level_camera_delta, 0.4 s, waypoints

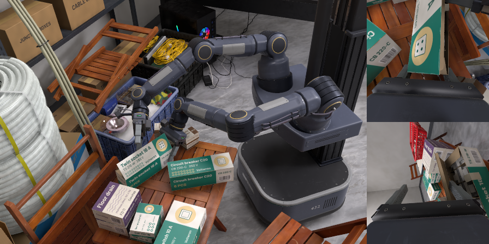R -249 994 999, -2 35 -94, -14 93 35, 110. L -167 1131 1091, -44 80 -40, -67 0 74, 70. Camera 1684, -5 66 75, 100 8 0

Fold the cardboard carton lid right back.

R503499472519493526500 L500500500500500501490
